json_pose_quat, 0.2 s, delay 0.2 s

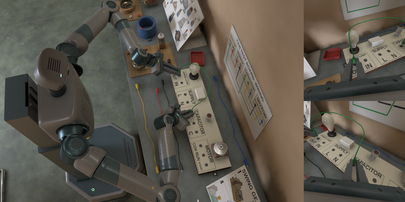R 623 -52 78, 63 37 -68, 51 -86 0, 14. L 617 218 80, 76 -19 -62, -25 -97 0, 14. Base. Camera 405 -684 1555, 2 45 -89, 98 -20 -8
{"right": {"position": [0.623, -0.052, 0.078], "rotation": [0.103, -0.885, -0.243, -0.384], "gripper": 0.014}, "left": {"position": [0.617, 0.218, 0.080], "rotation": [0.054, 0.894, -0.111, 0.431], "gripper": 0.014}, "base": [0.000, 0.000, 0.000]}

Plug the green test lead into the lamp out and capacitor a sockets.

{"right": {"position": [0.622, -0.052, 0.067], "gripper": 0.000}, "left": {"position": [0.617, 0.218, 0.068], "gripper": 0.000}}
